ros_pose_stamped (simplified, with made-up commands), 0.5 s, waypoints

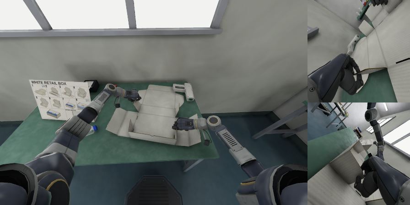R 443 -147 812, 29 36 -89, -1 93 38, 0, tips 17 36 106, 19 52 108, 6 45 62, -10 43 56, -22 42 51. L 678 138 839, 34 -15 -93, -15 97 -21, 0, tips 18 -36 106, 19 -52 107, 7 -44 68, -9 -40 60, -21 -40 54. Base. Head 0 48. Camera 112 0 1448, 67 0 -75, 0 -100 0
right_pose: {position: {x: 0.4435, y: -0.1475, z: 0.8116}, orientation: {x: 0.024, y: 0.971, z: 0.190, w: 0.143}}
right_gripper: {position: 0.0000}
right_thumb: {thumb_x: 0.0174, thumb_y: 0.0361, thumb_z: 0.1055}
right_index: {index_x: 0.0193, index_y: 0.0515, index_z: 0.1079}
right_middle: {middle_x: 0.0065, middle_y: 0.0451, middle_z: 0.0625}
right_ring: {ring_x: -0.0099, ring_y: 0.0430, ring_z: 0.0562}
right_little: {little_x: -0.0218, little_y: 0.0416, little_z: 0.0512}
left_pose: {position: {x: 0.6783, y: 0.1380, z: 0.8386}, orientation: {x: -0.091, y: 0.978, z: -0.094, w: 0.164}}
left_gripper: {position: 0.0000}
left_thumb: {thumb_x: 0.0178, thumb_y: -0.0358, thumb_z: 0.1059}
left_index: {index_x: 0.0191, index_y: -0.0523, index_z: 0.1071}
left_middle: {middle_x: 0.0067, middle_y: -0.0437, middle_z: 0.0677}
left_ring: {ring_x: -0.0095, ring_y: -0.0402, ring_z: 0.0602}
left_little: {little_x: -0.0208, little_y: -0.0399, little_z: 0.0544}
base: {forward: 0.0000, left: 0.0000, turn_left: 0.000}
head: {pan: 0.001, tilt: 0.839}

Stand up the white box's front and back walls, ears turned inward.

right_pose: {position: {x: 0.4435, y: -0.1481, z: 0.8078}, orientation: {x: 0.021, y: 0.971, z: 0.192, w: 0.143}}
right_thumb: {thumb_x: 0.0178, thumb_y: 0.0510, thumb_z: 0.1002}
right_index: {index_x: 0.0242, index_y: 0.0308, index_z: 0.0880}
right_middle: {middle_x: 0.0065, middle_y: 0.0452, middle_z: 0.0624}
right_ring: {ring_x: -0.0100, ring_y: 0.0432, ring_z: 0.0561}
right_little: {little_x: -0.0211, little_y: 0.0408, little_z: 0.0518}
left_pose: {position: {x: 0.6393, y: 0.1585, z: 0.8385}, orientation: {x: -0.085, y: 0.984, z: -0.066, w: 0.143}}
left_thumb: {thumb_x: 0.0178, thumb_y: -0.0418, thumb_z: 0.1029}
left_index: {index_x: 0.0201, index_y: -0.0463, index_z: 0.1041}
left_middle: {middle_x: 0.0067, middle_y: -0.0448, middle_z: 0.0628}
left_ring: {ring_x: -0.0104, ring_y: -0.0419, ring_z: 0.0567}
left_little: {little_x: -0.0210, little_y: -0.0407, little_z: 0.0517}
base: {forward: 0.0005, left: -0.0001, turn_left: 0.000}
head: {pan: 0.003, tilt: 0.835}
